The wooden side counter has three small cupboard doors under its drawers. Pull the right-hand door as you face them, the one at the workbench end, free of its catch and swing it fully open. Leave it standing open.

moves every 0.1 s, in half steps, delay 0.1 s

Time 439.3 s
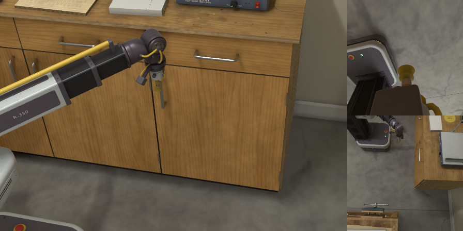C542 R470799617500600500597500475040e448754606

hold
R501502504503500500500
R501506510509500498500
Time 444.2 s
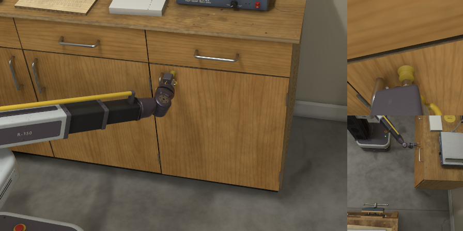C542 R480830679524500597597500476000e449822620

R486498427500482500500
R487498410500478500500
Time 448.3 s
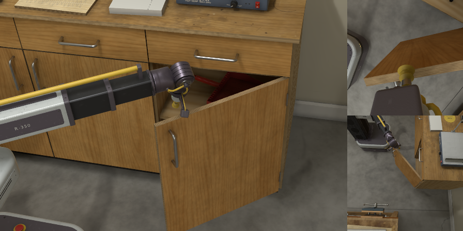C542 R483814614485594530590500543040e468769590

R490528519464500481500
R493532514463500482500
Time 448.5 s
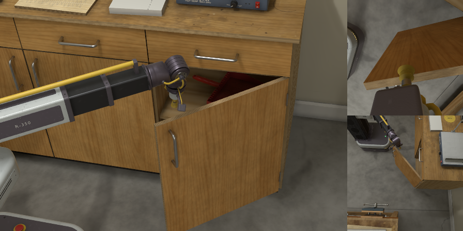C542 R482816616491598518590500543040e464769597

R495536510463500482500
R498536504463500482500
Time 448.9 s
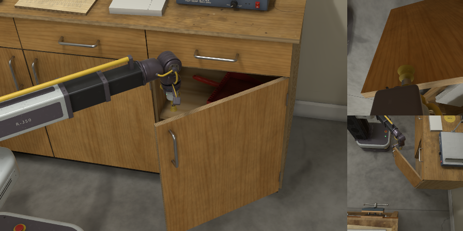C542 R482823618503600493590500543040e458774609

R508524482467500484500
R511516477474500486500
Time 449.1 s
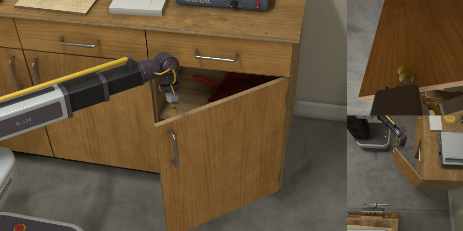C542 R482826616509598481590500543040e456777613

R513508472481498490500
R517504461489496494500
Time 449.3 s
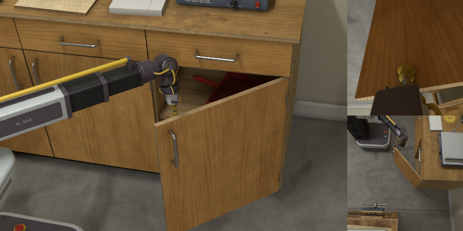C542 R483828614513595472590500543040e455780615

R523502448496494498500
R534500430500490500500
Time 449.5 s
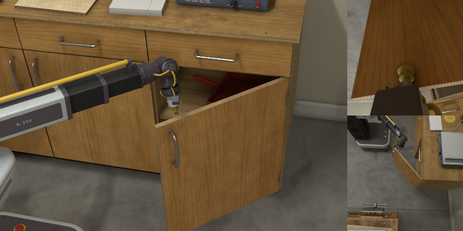C542 R485828610515594469590500544040e455781614

R546500414500488500500
R557500404500486500500
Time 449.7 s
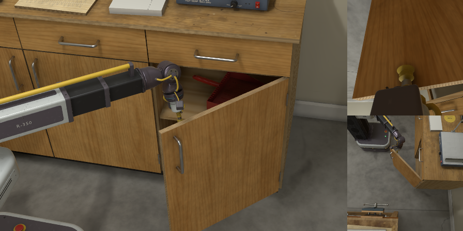C542 R489828603516594470588500548040e457781609

R565500402500484500500
R571500405500484500500
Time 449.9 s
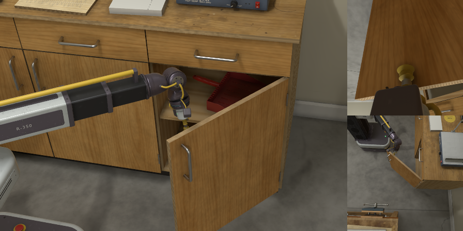C542 R494828593517594471586500552040e461781600

R576500408499484499500
R580500413499484499500
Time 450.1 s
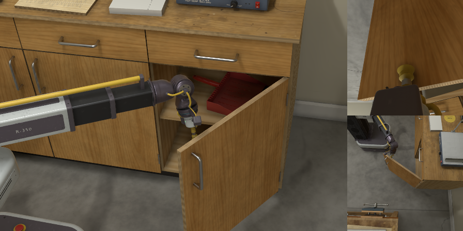C542 R501828584519594472583500556040e467781592

R586500416500484500500
R590500420500484500500
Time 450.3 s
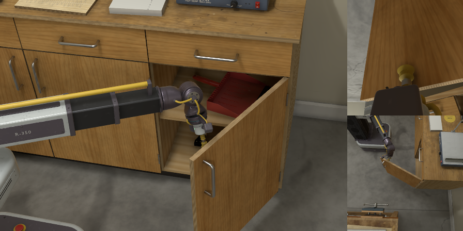C542 R509828575521594473579500561040e473781584

R594500425500484500500
R598500432499484499500
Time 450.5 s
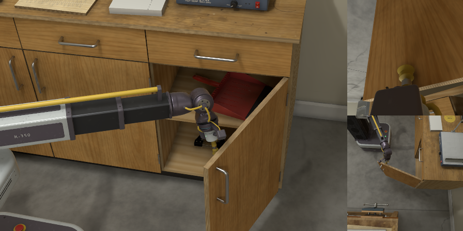C542 R518828567522594474576500565040e481781576

R597498438499486499500
R597498446499486499500
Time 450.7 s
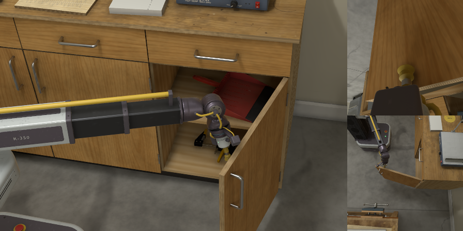C542 R527828560524594475572500569040e489781570

R592500453500486500500
R587500463500486500500
